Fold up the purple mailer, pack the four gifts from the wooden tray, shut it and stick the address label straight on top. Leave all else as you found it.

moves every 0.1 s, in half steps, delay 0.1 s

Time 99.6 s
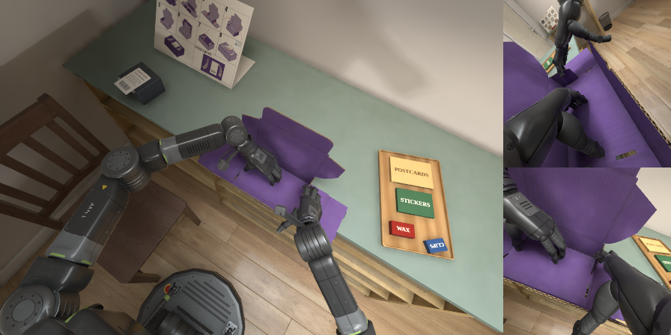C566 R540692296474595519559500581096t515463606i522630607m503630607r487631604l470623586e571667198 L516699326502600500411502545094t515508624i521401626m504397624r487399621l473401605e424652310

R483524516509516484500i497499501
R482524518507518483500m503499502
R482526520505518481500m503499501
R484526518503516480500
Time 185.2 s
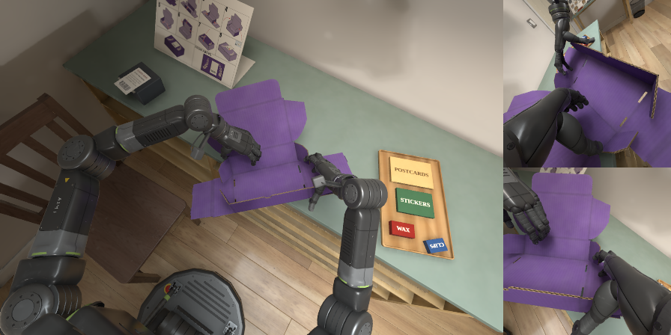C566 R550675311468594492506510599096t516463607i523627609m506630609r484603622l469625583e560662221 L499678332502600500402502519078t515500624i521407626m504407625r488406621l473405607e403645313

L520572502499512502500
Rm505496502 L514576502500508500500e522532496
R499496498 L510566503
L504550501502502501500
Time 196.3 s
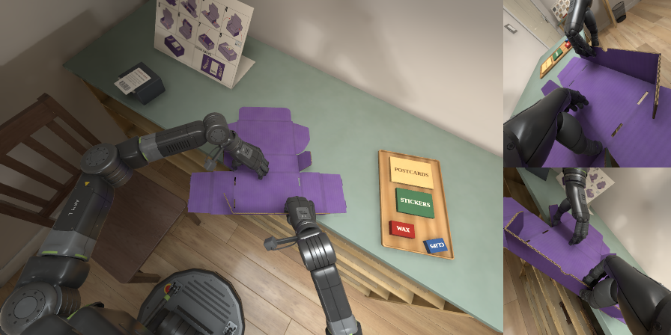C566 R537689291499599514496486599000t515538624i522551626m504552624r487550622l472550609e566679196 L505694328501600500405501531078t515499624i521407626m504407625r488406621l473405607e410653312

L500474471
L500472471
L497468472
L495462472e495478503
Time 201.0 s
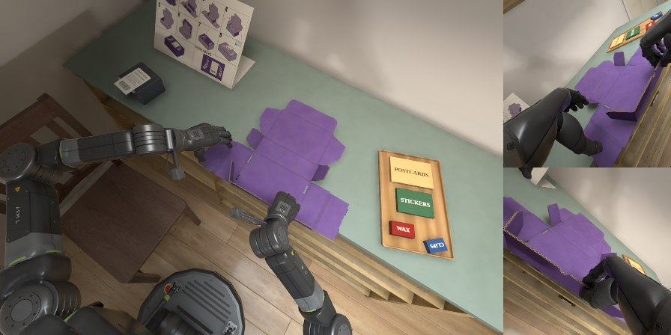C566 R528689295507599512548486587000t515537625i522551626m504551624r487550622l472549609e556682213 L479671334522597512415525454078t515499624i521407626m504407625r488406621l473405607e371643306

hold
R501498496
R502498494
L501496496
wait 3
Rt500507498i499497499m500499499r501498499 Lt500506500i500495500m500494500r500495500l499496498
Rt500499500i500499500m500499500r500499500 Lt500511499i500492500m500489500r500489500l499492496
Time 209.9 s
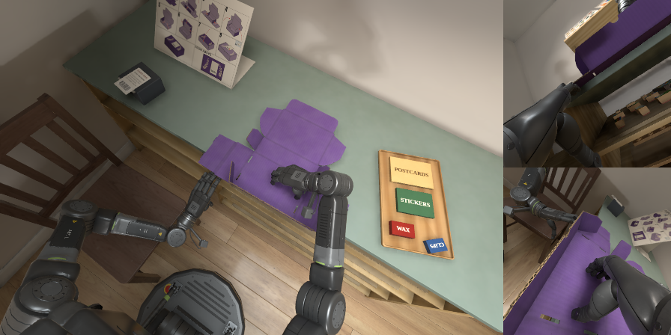C566 R537698314500600501419499558077t515501625i521593625m504593625r487594622l472595607e549668229 L477727323551547572476588459096t515536607i521370607m504370608r487369604l470377585e374695286

Rm499509501 L512496522498502501500
L504490514498504501500
L496476505493510504500
L491462502487516509500
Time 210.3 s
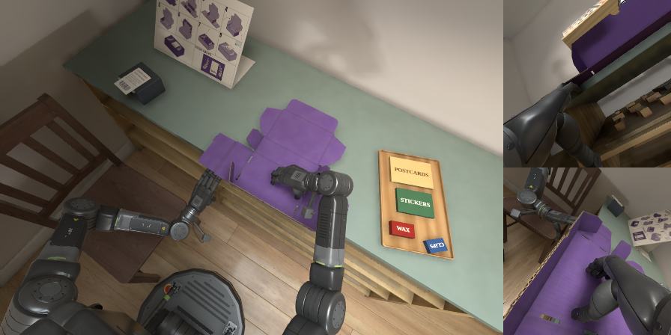C566 R537698314500600501418499558077t515501625i521593625m504593625r487594622l472595607e549668229 L479726327552548571475587459096t515536607i521370607m504370608r487369604l470377585e376694288

L488448499479522515500
L489444495476526518500e447420527
Rt499501500m499510501 L490444491474526520500m500499499e451416526
L493450490472524519500e461420522
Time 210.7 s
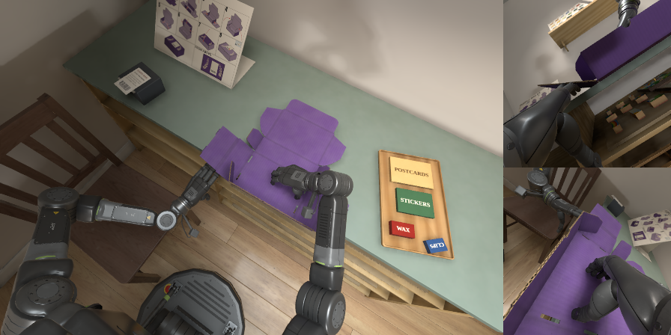C566 R537698314500600501418499558077t515501625i521593625m504593625r487594622l472595607e549668229 L477716326556563554459578452096t515536607i521371607m504370609r487369604l470377585e367683292

L497452487469522520500
L499454487469522520500
L503456488471520521500i500498499
L503462488474518520500
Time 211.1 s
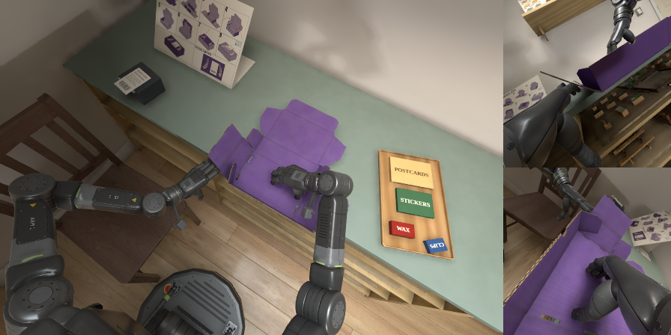C566 R537698314500600501419499558077t515501625i521593625m504593625r487594622l472595607e549669229 L476708322552579531442560446096t515536607i520372608m504369608r487369604l470377585e360667296

Rm499511501 L505470491479514515500
L502480492485508510500i502498498
L504490495i502497498
L502494499498502501500
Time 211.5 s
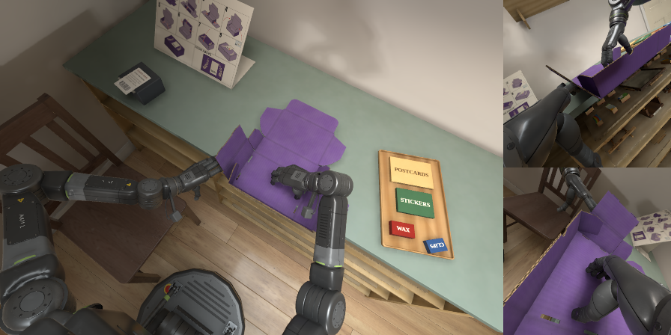C566 R537698314500600501419499558077t515501625i521593625m504593625r487594622l472595607e549669229 L476703320547587516432547444096t515536607i520371607m504369608r487369604l470376585e359657298

Li502497498
Li503498499
Rt499500499
Rm499512501 L504498499498502501500
L505494497495504505500i502499499
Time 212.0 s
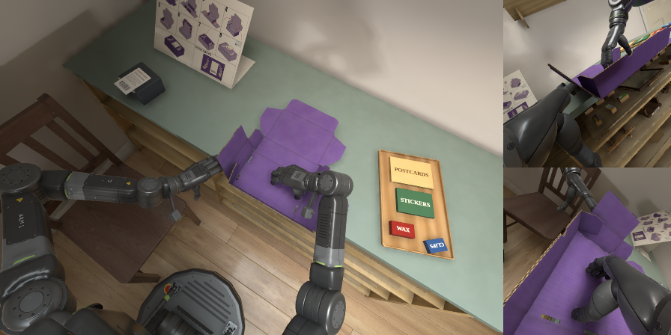C566 R537698314500600501418499558077t515501624i521593625m504593625r487594622l472595607e549669229 L476703320547587516432547444096t515536607i521369607m504369608r487369604l470376585e359657299

L508488494490508507500
Rt499501501 L510482493484510512500
L513478491482512512500i502500500
L512482493485510510500i503500500
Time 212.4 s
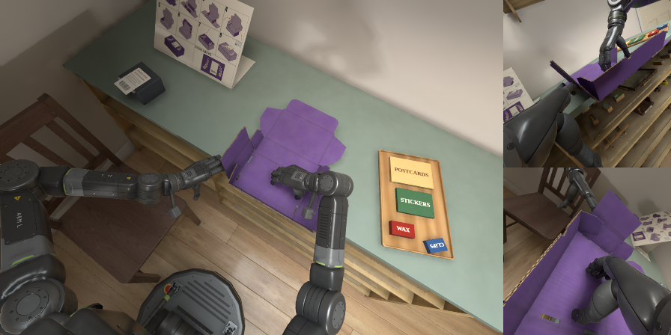C566 R537698314499600502419499558078t515500624i521593625m504593625r487594622l472595607e549669229 L476701319543590508428540443096t515536607i520369606m504369608r487369604l470376585e361653300

Le508474508
L502500501502500499500
Rt499500500m499512500 L496512505512494493500
L492522508520490489500i503499500
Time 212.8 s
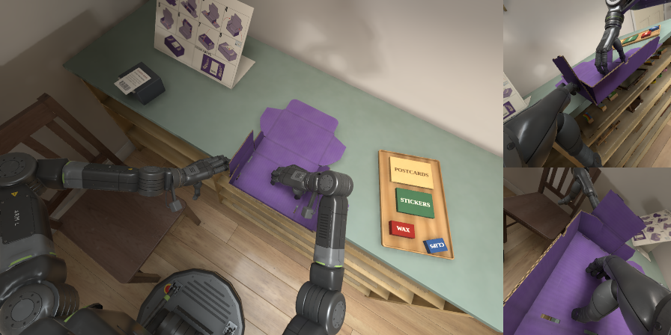C566 R538698314500600501419499558077t515501624i521593625m504593625r487594622l472595607e549669229 L478699318540592501425534444096t515536607i521370607m504369608r487369604l470376585e363648302

L491530510525486486500
L493534510528484483500
L495536509528484481500
Rm500510501 L498538508528484481500i500501500
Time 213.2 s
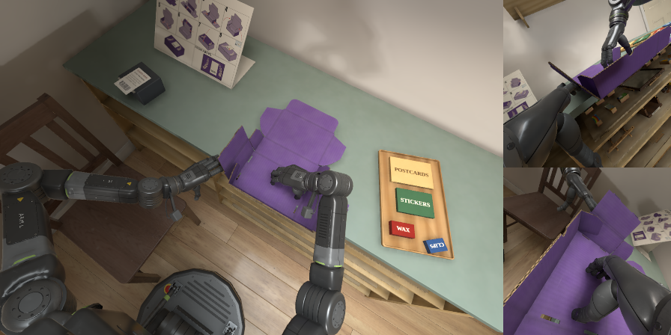C566 R537698314500600501419499558078t515501624i521593625m504595625r487594622l472595607e549669229 L476704321548586519434549444096t515536607i523369607m504369608r487369604l470376585e360658298

L495538503528482481500
L491536493526482482500
Rm500509501 L486530482521486485500
L483522470518488488500i499500500
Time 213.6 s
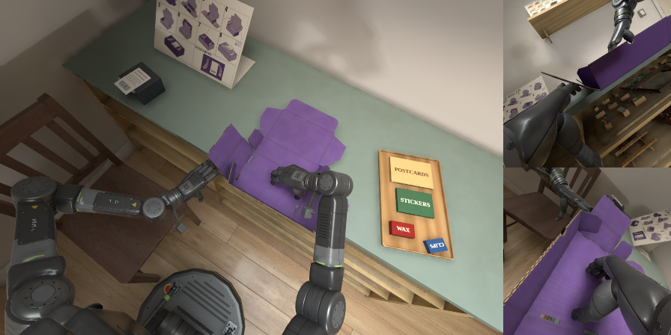C566 R538698314500600501419499558078t515501624i521593625m504595625r487594622l472595607e549669229 L475711322555574540448567447096t516536607i523371607m504369608r487369604l470376585e360671294

L483514466512492493500
Rm499508501 L481508465e493508490
Rt499499500m499508502 L485504473502498499500i499500500e491498493
L489502480
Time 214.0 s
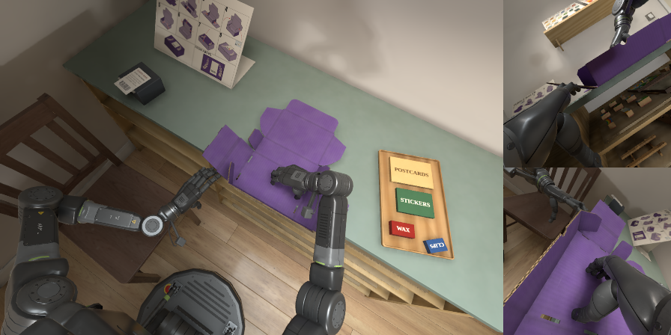C566 R537698314500600501419499558078t515501624i521593625m504595625r487594622l472595607e549669229 L471714316556566549456575451096t516536607i522371607m504369608r487369604l470376585e358676290

Rm500507502 L493502488
hold
hold
hold
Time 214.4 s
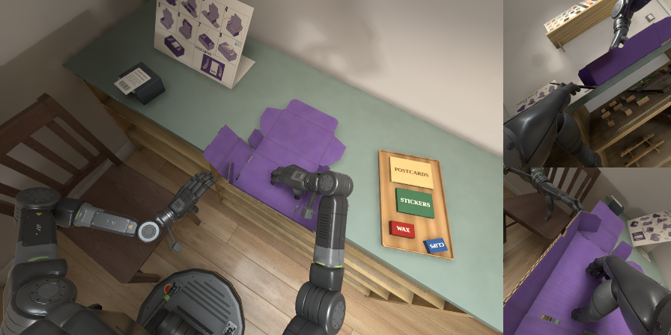C566 R537698314499600502419498558079t515500624i521593625m504594626r487594622l472595607e549668229 L469714313557566550456575451096t516536607i521370607m504369608r487369604l470376585e357676289

Rm500507501
Rt499503500i500497500m500502500r500498500l500498501 L502498501499500502500t500497503i500503503m500503503r500503503l501503504
Rt500509500i500492500m500493500r500493500l500493502 L502490501497500503500t500491507i500508507m500509507r500508507l502508508
Rt500513500i500488500m500489500r500489500l500489502 L500480500492500508500t500488510i500511510m500512510r500512510l502511511
Ri500488500m500488500r500489500l500489501 L496466499486500513500t500490507i500512509m500512509r500512509l501512510
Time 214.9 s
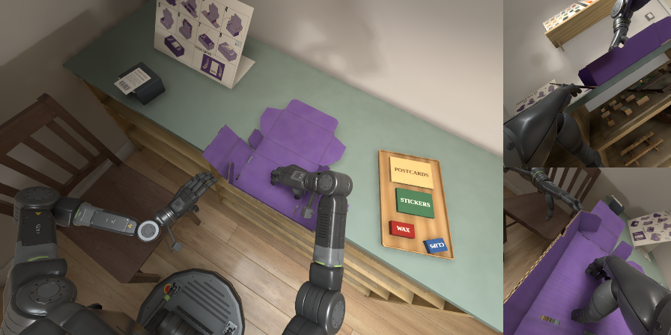C566 R537698314500600501419499558077t515499624i521590625m504593625r487589622l472590609e549668229 L469713313556567549455574450096t515531611i521376612m504375613r487375609l472383592e357676289

Rt500515500i500487500m500488500r500489500l500488500 L495456496482500518500t500493504i500513508m500512508r500513508l500511508
Rt500514500i500488500m500488500r500493500l500495500 L493446496479500521500t500496502i500514508m500513507r500513507l500509506
Rt500515500m500488500r500495500l500495500 L493442496477502523500t500496502i500511506m500512505r500512505l500509506
Rt501515500i500488500m500489500r500496500 L494440498476504525500t500496503i500512504m500512503r500511502l500507504
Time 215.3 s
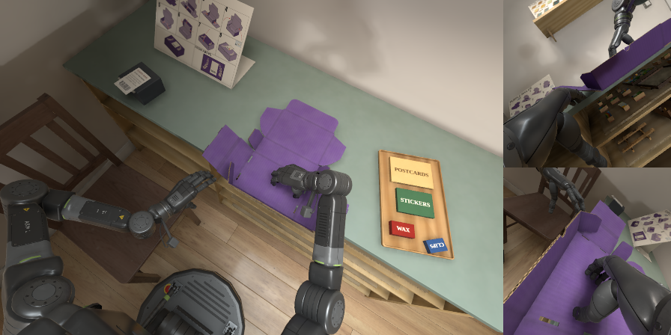C566 R537698314500600501418499558064t514504624i521586625m504582625r487576622l472578609e549668229 L467704312546579540447561441096t515521618i521391623m504391624r488391620l472396603e355668292

Ri500488500m500495500 L499440502476508525500t500494504i500512502m500510501r500510501l500506503
Rt501514501m500497501 L506438508478514525500t500493504i500506500m500505500r500506500l500504502
R504520495t501514501i500488500 L511438513479520523500t500490504i500503500m500505500r500506500
R505502495t501510500i500497500m500499500r500502500l500502500 L516436517481526524500t500487503i500502500m500504500
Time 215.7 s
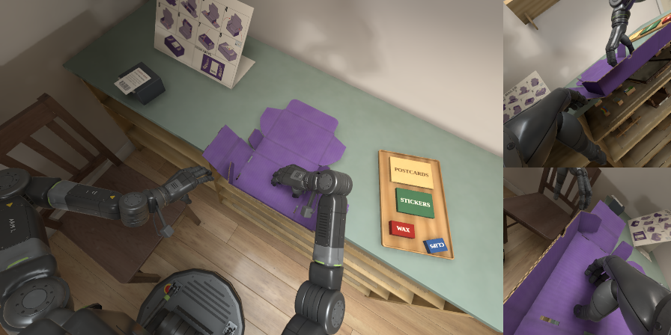C566 R537698314500600501418499558056t514508624i521584626m504574625r487573622l472575609e549668229 L466693312534591524434541438095t515514623i521404626m504402625r488403621l472404607e355657295

R505478495t502527496i500490499m500492498r500500499l500501500 L520434518481528522500t500489501e523450523
R505438497t504541487i499480496m501487496l500499500 L530438519484530520500t500495500
R503404497502500499500t504540484i499476495m501488497r500499500 L541446518489532518500t500497500
R507404496509500498500t499485504i500502501m500506502l500499500e514452502 L555456518494536515500t500497501i500501500m500502500
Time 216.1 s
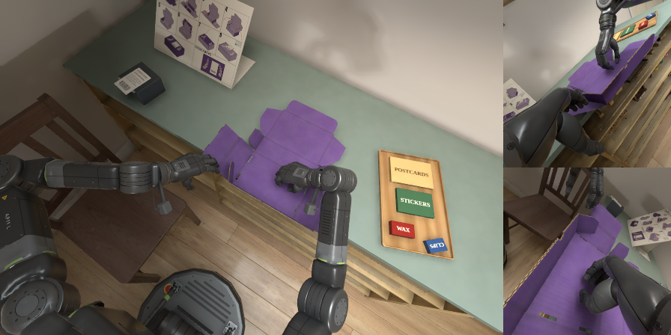C566 R538691314500600499419500558006t517544617i520566623m504564623r487573621l473575609e550666230 L471681316523597507417523449081t515502624i521406626m504406625r488406621l472405607e359648300

R514434496511500499500t497471510e516468496 L553470517499530512500t499500500i500499500m500501500
R513470497 L533488509500516506500t500497500i500501500
R505492497 Lt500489501i500505501m500502500
Lt501479500i500510501m500505500
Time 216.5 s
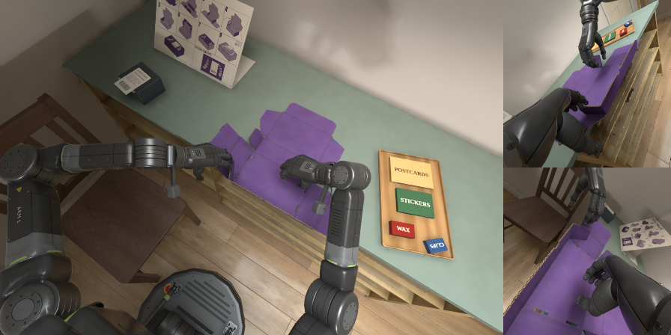C566 R540680314501600504418498558034t515523624i521572625m504572625r487573622l473575609e552659230 L479676319517599503409516463077t515499625i521407626m504407625r488406621l472405607e371645306

Lt500504499i500498499m500499500
L501498496500500500500t499510499i500495499
hold
hold
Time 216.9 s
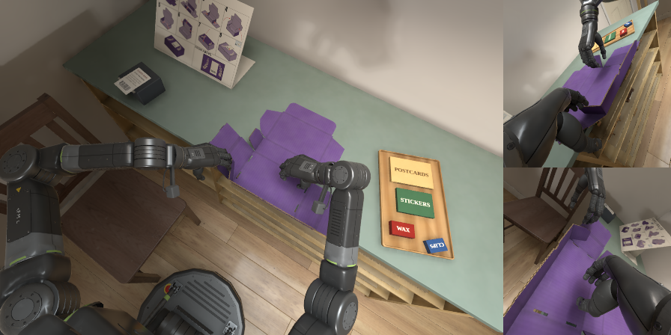C566 R540679314501600504418498558036t515522624i521572625m504572625r487573622l473575609e552659230 L479676319517598503409517463075t515497625i521407626m504407625r488406621l472405607e370645306

hold
R509492496508500500500 L518492503501510502500
R520488495515502498500 L537486508501518504500
R529488494521502498500 L551482512502524507500
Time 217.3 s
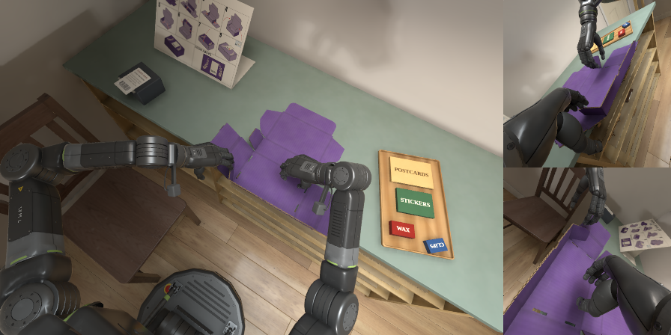C566 R541679314501600508418496558036t515522624i521572625m504572625r487573622l473575609e553659229 L481675320516599502407516467077t515499625i521407626m504407625r488406621l472405607e372645307

R531490494521502498500 L553484513502524507500
R537494494527502499500 L558484516502530509500
R545498494534502497500 L564484518502534509500
R554504492538502496500 L567488515504538509500
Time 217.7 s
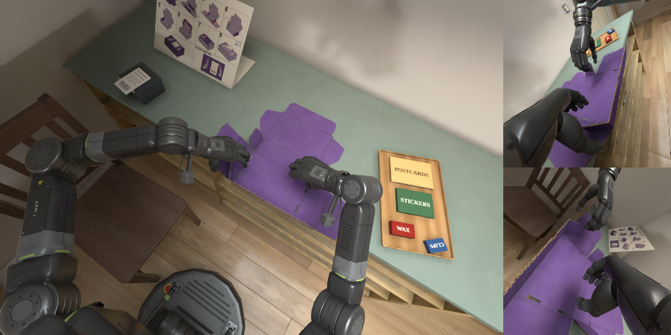C566 R548677314503597525419488558036t515522624i521572625m504572625r487573622l473575609e557663223 L492672323511599500402511486077t515499625i521407626m504407625r488406621l472405607e385644311

R554504492540502497500 L560496509504538507500
R552504492540502497500 L553504503502540507500
R550504493540502497500 L548508501502540507500
R548504493538502496500 L548512501502538507500
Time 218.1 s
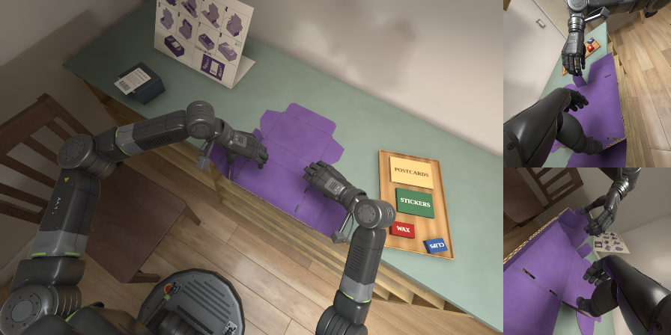C566 R559678314506586550420474553036t515522624i521572625m504572625r487573622l473575609e561673213 L504672325505600500401505513077t515499625i521407626m504407625r488406621l472405607e402643313

R545504494534502497500 L546516500502536507500
R535502495526502497500 L539532501500530506500
R524502496518500497500 L531548500501524504500e557514489
R511500499509500498500 L522568504501516502500e538524490
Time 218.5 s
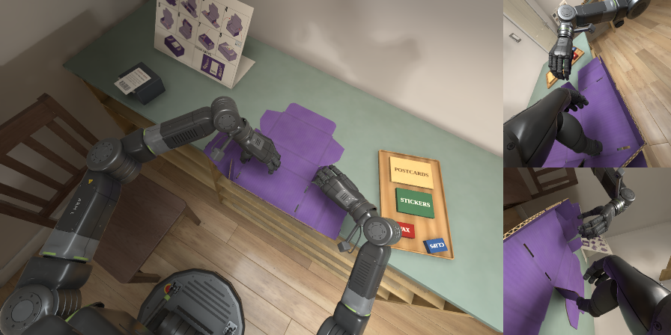C566 R568678314508573568420465548036t515522624i521572625m504572625r487573622l473575609e561680206 L513677326500600499407500536077t515499625i521407626m504407625r488406621l472405607e419644312

L515578504502510501500e527534491
L512578503500506500500e522540489
L508570502500504500500e517536490
L504550501
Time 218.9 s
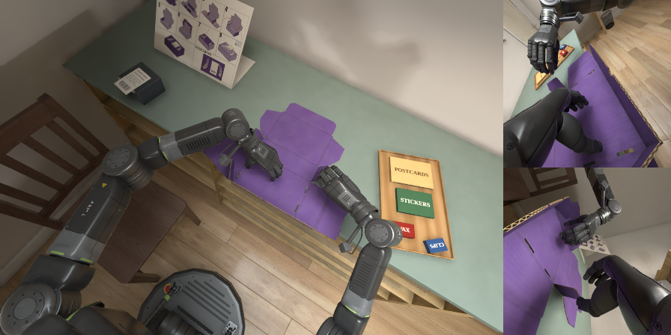C566 R569678314508571570419464547036t515522624i521572625m504572625r487573622l473575609e561681206 L516693327499600500410499543077t515499625i521407626m504407625r488406621l472405607e425650310

L500536500
L501520498
L498520499
L498522499m499499501
